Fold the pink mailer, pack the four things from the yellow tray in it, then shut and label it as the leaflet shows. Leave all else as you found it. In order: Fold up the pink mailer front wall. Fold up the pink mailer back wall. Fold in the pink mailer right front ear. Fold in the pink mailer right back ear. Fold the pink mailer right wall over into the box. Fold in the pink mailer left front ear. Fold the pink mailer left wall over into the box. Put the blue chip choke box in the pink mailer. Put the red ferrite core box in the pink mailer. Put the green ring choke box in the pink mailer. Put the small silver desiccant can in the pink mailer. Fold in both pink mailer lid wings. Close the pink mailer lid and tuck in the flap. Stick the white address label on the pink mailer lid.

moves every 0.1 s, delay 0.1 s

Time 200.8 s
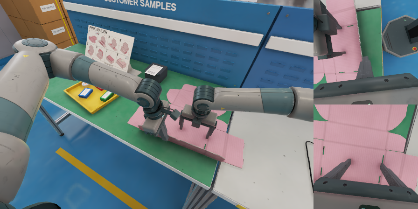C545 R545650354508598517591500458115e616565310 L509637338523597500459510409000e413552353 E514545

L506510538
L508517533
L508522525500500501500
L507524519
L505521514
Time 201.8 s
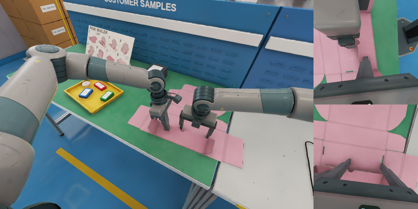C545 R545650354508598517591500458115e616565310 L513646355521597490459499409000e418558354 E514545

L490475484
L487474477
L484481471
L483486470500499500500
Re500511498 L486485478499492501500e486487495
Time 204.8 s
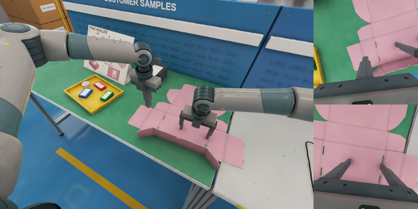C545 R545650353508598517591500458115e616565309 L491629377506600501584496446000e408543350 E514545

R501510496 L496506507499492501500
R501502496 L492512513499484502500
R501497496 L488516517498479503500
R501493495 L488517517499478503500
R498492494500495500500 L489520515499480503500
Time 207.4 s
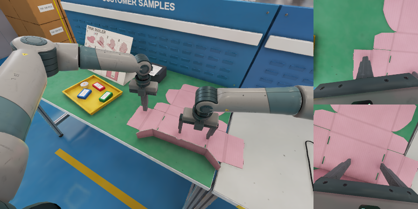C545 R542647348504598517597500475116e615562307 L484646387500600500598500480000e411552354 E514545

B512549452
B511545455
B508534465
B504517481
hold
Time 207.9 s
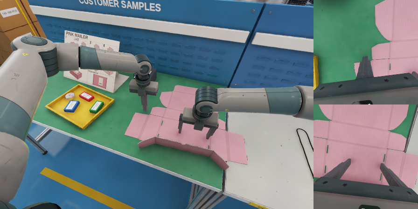C545 R544648348505598517597499475116e619562306 L486647386501600499598499480000e414551351 E514545

hold
hold
hold
hold
hold
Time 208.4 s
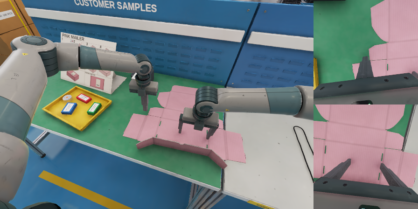C545 R543647348504598517597500475116e617562308 L485646386500600499598500480000e412551351 E514545

hold
hold
hold
hold
hold
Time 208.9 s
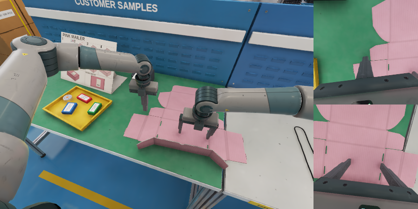C545 R543647348505598517597500475116e617562307 L485646386500600499598500480000e412551351 E514545

R503501502 L502501502
R505503505500499500500 L503504504
R505506505 L503506504501500500500
R503508502 L502507502
R501511500 L501507500
R500512499 L500507499
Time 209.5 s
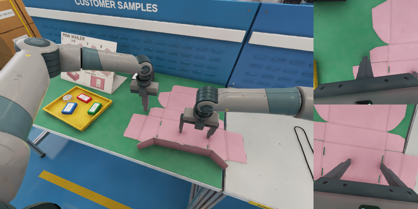C545 R544650350504598517597500475116e618564307 L486648388500600500598500480000e413553351 E514545

R500514499 L500508499
R500517499 L501509499
R500519499 L504507499
R500520499 L508504499
R500521498 L509501499
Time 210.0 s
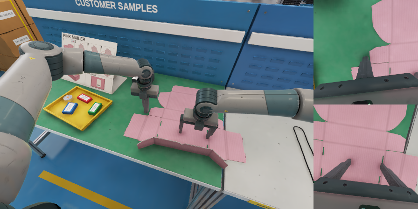C545 R544650351504598517597500476116e618565308 L486652388500600500598500480000e415556353 E514545

L508500499499500500500
L506497500492500502500
L505493500485500503500
L506489499479500501500
L507487499479501496500
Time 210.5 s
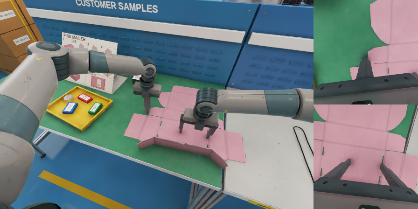C545 R544650351504598517597500475116e618565309 L488651388497599490598501480000e422557355 E514545

L508487499484506491500
L508487499491510486500
L510486499495509482500e485504497
L511486498496505480500
L514488497497501478500
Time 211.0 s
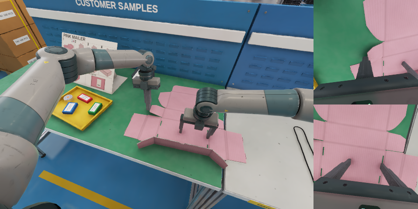C545 R544651351504598517597500475116e618565308 L490645388509595471594482472000e420560354 E514545

L516491496500497478500
L521493495503495485500
L524494494506493494500
L528491494509492503500
L530491492511492509500
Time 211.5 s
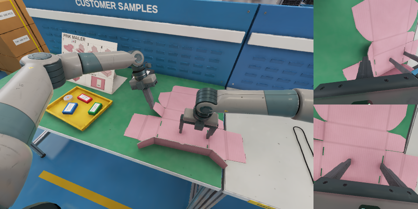C545 R544651351504598517597500475116e618565308 L498642386531592475590463476000e412562352 E514545

L533492492513495513500e531472510
L534495492513498514500e542472512
L535502492511500513500
L534509492509500511500
L530517493506500509500
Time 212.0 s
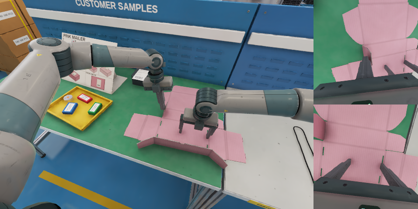C545 R544650351504598517597500475116e618564309 L511639382515599494596484476000e428552356 E514545

L524522494504500507500
L516525496
L509521498
L500504500
L491485503500501500540
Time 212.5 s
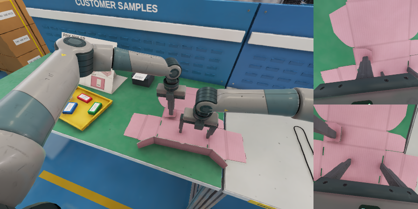C545 R544650351504598517597500475116e618564309 L520648380507600498597493476000e438555357 E514545

Re498513499 L474472508498501502540e483482499
Re498513499 L461469513495500505540e481480498
L467465513491500508540e496479499
L483463510488500509540
L498470507485501508540
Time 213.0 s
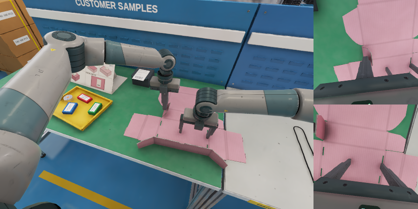C545 R544650351504598517597500475116e618565308 L509636384501600492597497476003e434547356 E514545

L503484505482500507528
L502504505481500506500
L502518504481500505500
L501527504482500505500
L501528502483500504500
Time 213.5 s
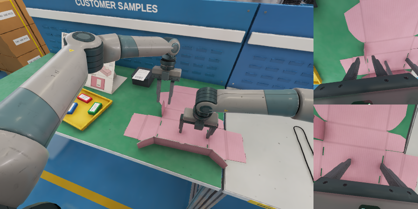C545 R544650351504598517597500475116e618565308 L509634386492594466597500475047e453555356 E514545

L500520501489500503500
L500510500
hold
hold
L500501501500500500500
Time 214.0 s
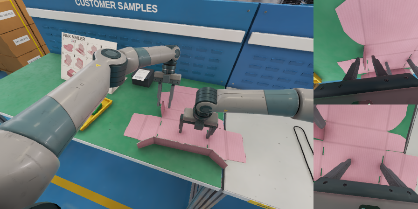C545 R544650351504598517597500475116e618565308 L509640386489588455597500475047e463562354 E514545

hold
L500501500
hold
hold
L500503502498501501500
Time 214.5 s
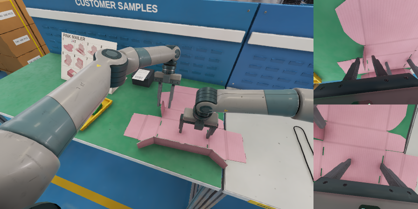C545 R544650351504598517597500475116e618565308 L509640386489588455597500475047e463562354 E514545

L500506502496501501460
L501507501497501501460
L500505500498500500462
hold
L500501500500500500500
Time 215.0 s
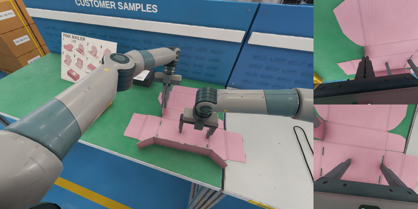C545 R544650351504598517597500475116e618565308 L509642387487587452597500475002e469565353 E514545

hold
hold
L499500500504500499500
L499499498508500498500
L498497496513500496500e445475511
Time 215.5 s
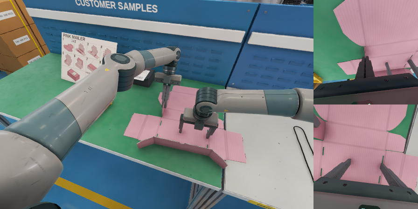C545 R544650351504598517597500475116e617565309 L509641387487588454597501475002e464563354 E514545

L498496495517500495500
L497495493520500494500
L497495492522500494500
L497495492523500494500
L497495491524500494500
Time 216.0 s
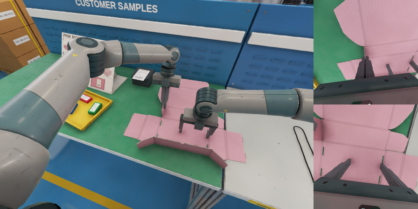C545 R544650351504598518597500475116e618565309 L509639384494598479597500475002e440551357 E514545

L497496491524500494500e461476496
L497496491524501494500e466477495
L497497491523501494500
L497498490523501494500
L497498490523500494500
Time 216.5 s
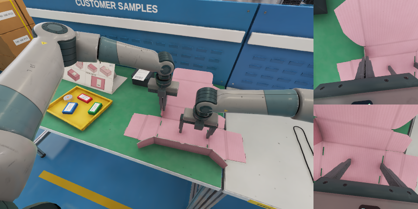C545 R544650352504598517597500475116e618565309 L508637380503599515597500475002e426542355 E514545

R500521498 L496499490523500494500
L496500490522500494500
L496500490522500494500
L497501490522500495500
L497502490523500495500
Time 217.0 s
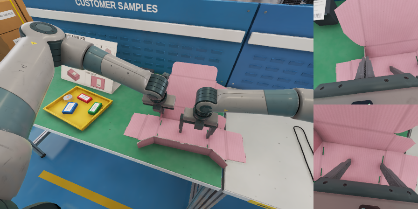C545 R544650351504598517597500475116e618565309 L506637375513587548597500475002e421546354 E514545

Re498513499 L497502490523500495500e508527502
L497503490523500494500e510530502
L498504490522500494500
L498504491522500495500
L499505493519499496500
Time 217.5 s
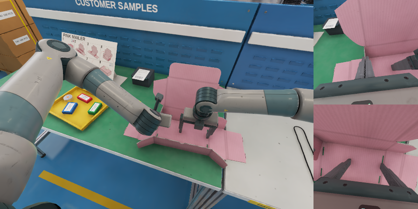C545 R544650351504598517597500475116e618565308 L505639370520564574597500474002e425560355 E514545

R501519498 L499505494514500496500
R501508498 L500507496511500497500
R501495498500501500500 L500508497509500498500e504526496
R504481496499507501500 L500510497507500498500e501527494
R507467493499514501500 L499512497505500499500e496525494
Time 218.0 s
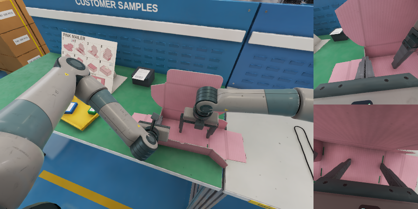C545 R544649350504599517597500474116e618563307 L505640367522545586597500475002e428573353 E514545

R510457491499519502500 Le496518495
R511458490499521502460
R512461489499522502460
R512465487498523502460
R511471481498523502480e512483492
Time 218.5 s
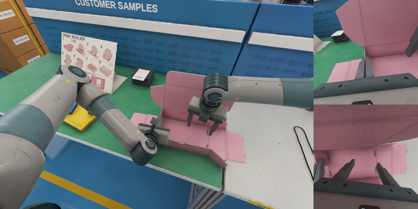C545 R548633347506599514585502448076e623555305 L504641367523543587597500475002e427576352 E514545

R511477475498522502500e512486490
R511485468499522502500
R511492463499522503500
R510496459498522503500
R510498458498522503500
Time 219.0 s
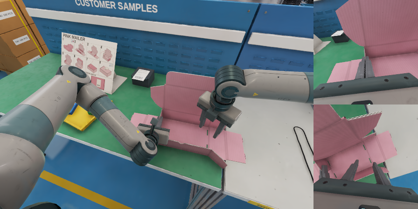C545 R553625335506599510563504422056e630552299 L504641367523543587597500475002e427576352 E514545

R510498458498522502500
R510499458498522502500
R510499457498523502500
R511499457498523502500e518501482
R510499457498522502500e517501482
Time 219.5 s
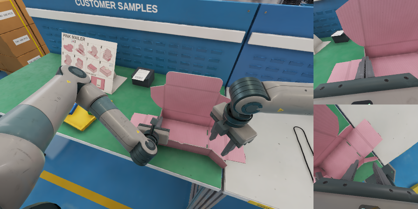C545 R558625316505600506533504406056e637553292 L504641368523543587597500475002e427576352 E514545

R510499458498522502500e518500481
R509503461498522503500
R509509465498522503500
R509523473497522502500
R508535480497522502500
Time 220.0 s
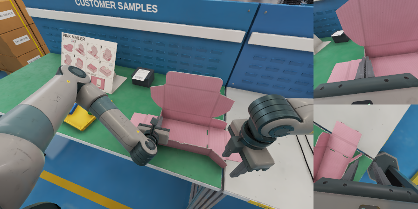C545 R562626300502600503501503400056e644556284 L504641368523543587597500475002e427576352 E514545

R507542486498520502500
R505540490499517502500
R503528494500511501500
hold
R500504500
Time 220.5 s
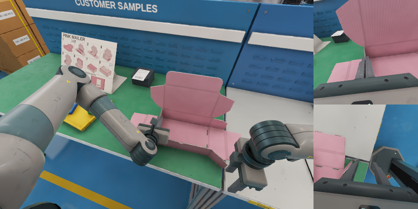C545 R564641295500600500475500403056e647568278 L504641368523543587597500475002e426576352 E514545

hold
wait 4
R499499501
hold
hold
hold
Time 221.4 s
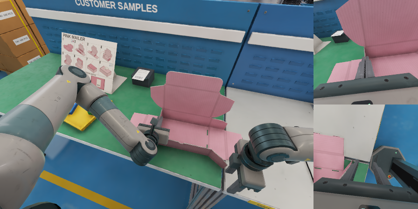C545 R564642295500600500475500403056e647568278 L504641368523543587597500475002e427576352 E514545

R502500520500501500500e498493504 L499513497e499513497
R505500539 L499514497e496517495
R510499548
R512499546500501500500
R508500540
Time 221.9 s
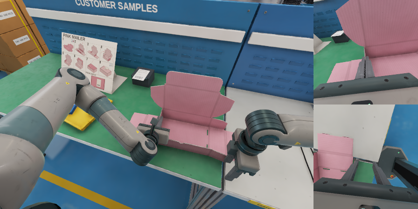C545 R567642309500600500474500403056e646565280 L505641368523543588597500475002e425578352 E514545

R501500538
R490499534
R482499530
R473499523
R468500516
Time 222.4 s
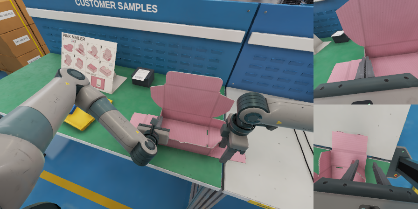C545 R565642322500600500473500404056e642565286 L504641368523542588597500475002e425578352 E514545

R464500510
R464500507500500500488e474500527
R465500505e472501526
R469499505
R477500503
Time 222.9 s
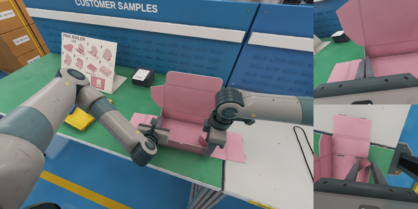C545 R549642326501600500473500404044e629566300 L505641368523542588597500475002e425578352 E514545

hold
R495500500
hold
R499499500500500500465
hold
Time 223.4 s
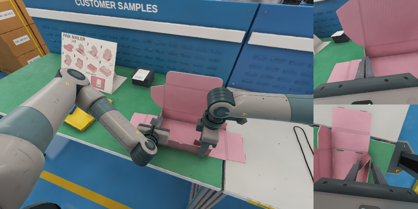C545 R546642327500600500473500404035e626566302 L505641368523542588597500475002e425578352 E514545

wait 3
R500500500
hold
hold
R500500500500500500540
R501500499500500500540
R503500499500500500540
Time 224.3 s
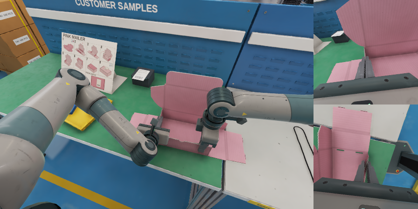C545 R546642327500600500473500404042e626566302 L505641368523542588597500475002e425578352 E514545

R512500498500500500514
R521500497
R532500496
R536500495500498501500
R534499497502493502500
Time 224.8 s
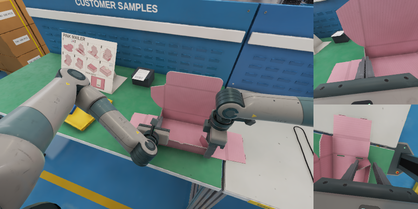C545 R554642326500600500473500404056e631566297 L505641368523542588597500475002e425578352 E514545

R528498500505486503500
R522498503507482504500
R520498504507480505500
R519498505507480505500
R519498507507480505460e521495471
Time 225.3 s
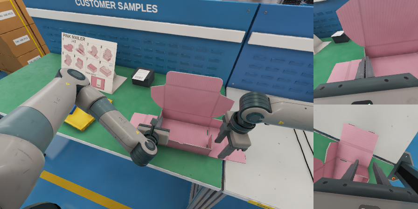C545 R566641326493599508498508400056e645565281 L505641368523542588597500475002e425578352 E514545

R517499509507479505460
R516499511507479505465
R515500513507479505500
R514500515507480505500
R513500516507480505500
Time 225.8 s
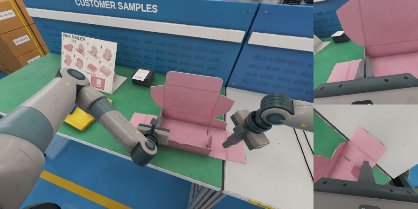C545 R573641331482597515527519406000e652564270 L504641368523542588597500475002e425578352 E514545

R513500516507480505500
R513500516507480504500
R513500516507480504500
R513500517508479505500
R513500517508479505500
